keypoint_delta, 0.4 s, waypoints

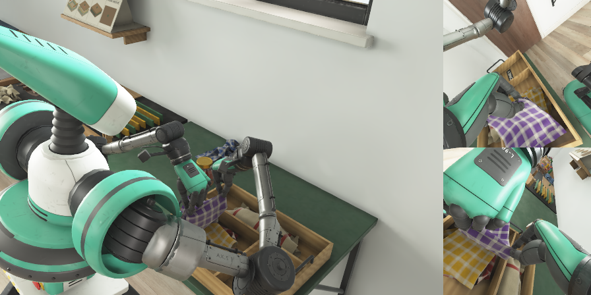R 34 733 952, 1 100 0, -69 1 73, 0, tips 16 37 125, 18 51 125, 6 45 63, -10 43 56, -22 42 51. L -54 731 866, -1 100 -1, -71 0 70, 0, tips 16 -38 125, 18 -52 126, 6 -45 63, -10 -43 56, -22 -42 51. Base. Camera 888, 2 52 85, 100 -5 0

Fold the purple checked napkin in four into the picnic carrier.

R516518485500500499500500499t501521492i503482491r500500500l501499501 L516518484500501501500501501t501482493i502519492m500500500r500500500l500500500 B500500500
